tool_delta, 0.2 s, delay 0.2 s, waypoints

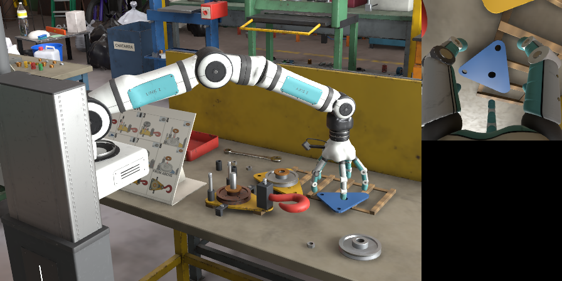R 359 766 1606, 0 100 0, 95 0 31, 141, tips 0 -77 147, 76 -24 147, 47 64 147, -47 64 147, -75 -24 147. Base. Camera 833, -1 35 94, 100 4 0

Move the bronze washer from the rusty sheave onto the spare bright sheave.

R572420454500500489473t500509500i484505500m489486500r510485500l517505500 B500501500
